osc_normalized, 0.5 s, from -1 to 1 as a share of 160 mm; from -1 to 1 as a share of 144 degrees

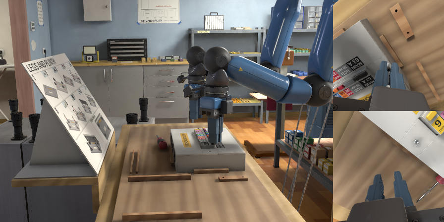R 471 -90 105, 0 0 -100, 68 74 0, 22. L 462 265 115, 2 0 -100, 68 73 1, 7. Base. Camera 645 1301 414, -4 -98 -20, -100 5 -1

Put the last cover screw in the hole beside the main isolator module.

[-0.003, 0.382, -0.022, -0.001, -0.003, 0.296, 0.54, 0.049, -0.113, -0.060, -0.005, 0.006, 0.196, 1.00, 0.000, 0.000, 0.000]
